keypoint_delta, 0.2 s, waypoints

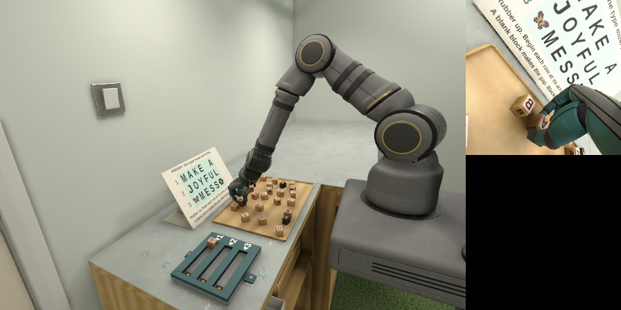R -3 430 767, 15 97 19, -78 0 62, 11, tips 13 23 105, 12 57 105, 6 36 62. Base. Camera 452, -2 31 95, 100 7 0

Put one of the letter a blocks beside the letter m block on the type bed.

R500487500491499506508499493t501510497i502490497m500500497 B500500500
